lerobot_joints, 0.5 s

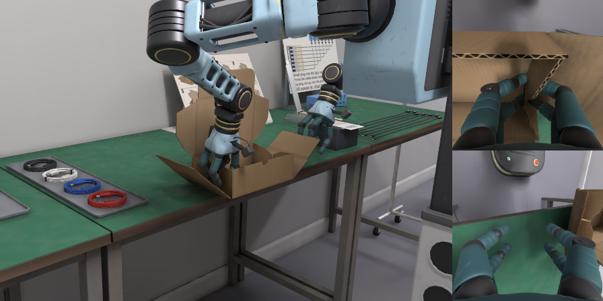R joints 83 67 -117 90 120 -49 -84, 442 -297 50, 1 47 -89, 4 88 47, 55, tips 18 -36 131, 19 36 131, -19 36 131, -19 -36 131. L joints 80 29 -114 99 61 -60 -9, 456 87 27, 22 -1 -97, 3 100 0, 0, tips 17 6 129, 19 -7 129, -19 -7 128, -19 7 127. Torso joints 755. Base. Camera -353 907 426, 66 -70 -27, -72 -69 3
{"right_j1.pos": 82.7, "right_j2.pos": 66.8, "right_j3.pos": -116.7, "right_j4.pos": 89.8, "right_j5.pos": 120.3, "right_j6.pos": -49.0, "right_j7.pos": -83.9, "right_grip.pos": 50, "right_thumb_x.pos": 18.2, "right_thumb_y.pos": -35.7, "right_thumb_z.pos": 131.1, "right_index_x.pos": 18.6, "right_index_y.pos": 35.8, "right_index_z.pos": 131.0, "right_middle_x.pos": -18.6, "right_middle_y.pos": 35.9, "right_middle_z.pos": 131.4, "right_ring_x.pos": -18.6, "right_ring_y.pos": -35.8, "right_ring_z.pos": 131.2, "left_j1.pos": 79.6, "left_j2.pos": 28.5, "left_j3.pos": -114.4, "left_j4.pos": 99.0, "left_j5.pos": 60.6, "left_j6.pos": -60.1, "left_j7.pos": -8.9, "left_grip.pos": 0, "left_thumb_x.pos": 17.5, "left_thumb_y.pos": 6.5, "left_thumb_z.pos": 129.4, "left_index_x.pos": 18.6, "left_index_y.pos": -6.8, "left_index_z.pos": 129.3, "left_middle_x.pos": -18.6, "left_middle_y.pos": -7.3, "left_middle_z.pos": 127.8, "left_ring_x.pos": -18.6, "left_ring_y.pos": 6.6, "left_ring_z.pos": 127.3, "t1.pos": 754.7, "forward.pos": 0.0, "left.pos": 0.0, "turn_left.pos": 0.0}

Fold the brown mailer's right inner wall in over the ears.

{"right_j1.pos": 82.3, "right_j2.pos": 65.1, "right_j3.pos": -116.9, "right_j4.pos": 90.8, "right_j5.pos": 118.6, "right_j6.pos": -47.0, "right_j7.pos": -80.9, "right_grip.pos": 50, "right_thumb_x.pos": 18.2, "right_thumb_y.pos": -35.1, "right_thumb_z.pos": 131.0, "right_index_x.pos": 18.6, "right_index_y.pos": 35.2, "right_index_z.pos": 130.9, "right_middle_x.pos": -18.6, "right_middle_y.pos": 35.9, "right_middle_z.pos": 131.4, "right_ring_x.pos": -18.6, "right_ring_y.pos": -36.9, "right_ring_z.pos": 131.0, "left_j1.pos": 78.4, "left_j2.pos": 27.6, "left_j3.pos": -114.9, "left_j4.pos": 97.1, "left_j5.pos": 60.5, "left_j6.pos": -59.1, "left_j7.pos": -9.5, "left_grip.pos": 0, "left_thumb_x.pos": 18.6, "left_thumb_y.pos": -6.4, "left_thumb_z.pos": 123.2, "left_index_x.pos": 18.6, "left_index_y.pos": 12.1, "left_index_z.pos": 119.1, "left_middle_x.pos": -18.6, "left_middle_y.pos": 7.3, "left_middle_z.pos": 121.3, "left_ring_x.pos": -18.6, "left_ring_y.pos": -8.7, "left_ring_z.pos": 120.1, "t1.pos": 753.6, "forward.pos": 0.0, "left.pos": 0.0, "turn_left.pos": 0.0}
